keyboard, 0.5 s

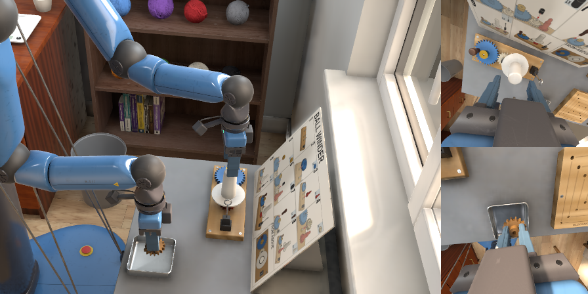R -101 1033 845, 3 100 -1, 1 -1 -100, 21. L 80 946 1037, 0 100 0, 10 0 -99, 58. Base. Camera 1124, 4 65 76, 100 -6 0

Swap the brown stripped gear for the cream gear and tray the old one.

R> a6 f30 w14 i1 j2 x21 L> a19 r27 w51
